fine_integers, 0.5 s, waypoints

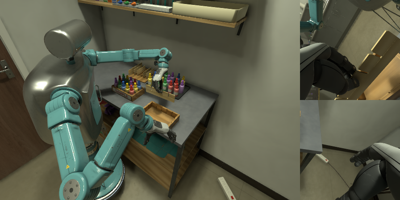R 439 -349 187, 0 0 -100, 100 0 0, 96, tips 15 -12 123, 21 106 124, 4 106 125. L 534 23 187, 18 -23 -96, 70 71 -4, 0, tips 15 -40 124, 24 -53 125, 7 -54 125. Base. Camera 319 -758 752, 15 77 -62, 98 -18 1
43905,-34856,18740,22201,22207,11,9600,1501,-1201,12308,2122,10563,12425,403,10632,12533,53431,2306,18653,10826,26604,-2141,0,1525,-4044,12383,2398,-5342,12512,659,-5383,12496,0,0,0

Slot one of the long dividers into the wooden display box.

43928,-34800,18724,22202,22219,31,9600,1500,-1198,12308,2123,10560,12426,403,10630,12534,53569,-2259,12521,11873,26093,-2336,0,1645,-5168,11977,2232,-4693,12251,599,-4860,12244,1,-7,1
